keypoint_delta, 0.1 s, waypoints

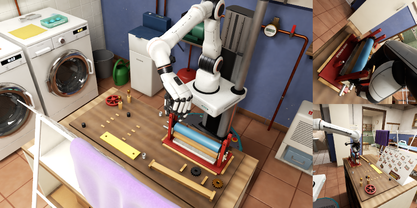R 95 748 826, -17 96 -20, 80 1 -61, 20, tips 21 37 176, 21 97 178, 9 60 102, -14 57 92, -30 55 84. Base. Camera 909, 2 64 77, 100 -2 0

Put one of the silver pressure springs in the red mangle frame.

R496455508498501499505500494t500500500i500499500m500501503r500500501l501500499 B500501500
